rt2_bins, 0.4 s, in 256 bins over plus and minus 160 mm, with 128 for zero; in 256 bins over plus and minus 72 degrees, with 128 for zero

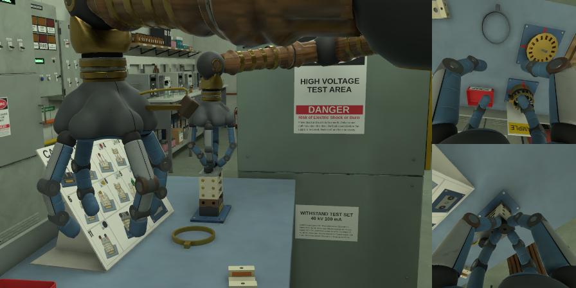R 730 -178 995, 0 0 -100, -96 -28 0, 25, tips 0 -21 178, 23 -1 179, 1 23 178, -21 0 177. L 539 541 1079, -1 -1 -100, -93 37 0, 99, tips 0 59 179, 60 0 179, 0 -59 179, -59 0 179. Camera 155 1022 1274, 42 -89 -17, -91 -42 -2

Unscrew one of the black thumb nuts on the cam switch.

0 129 128 128 128 128 55 212 128 126 128 132 129 128 128 132 127 126 128 128 128 128 128 128 128 128 125 128 128 128 128 128 128 128 128 128 128 128 128
